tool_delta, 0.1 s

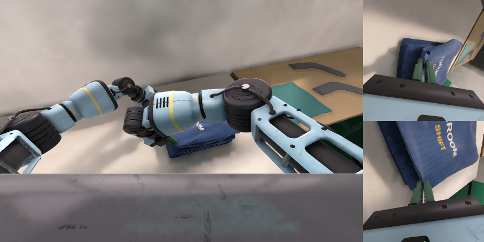R -37 519 297, 49 86 15, 82 -51 25, 6. L -106 518 494, 61 77 19, 73 -64 25, 7. Base. Head 0 52. Camera 1431, 0 79 62, 100 0 0

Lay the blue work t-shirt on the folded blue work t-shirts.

R500489506496500500501 L500489504499500500501 B500500500
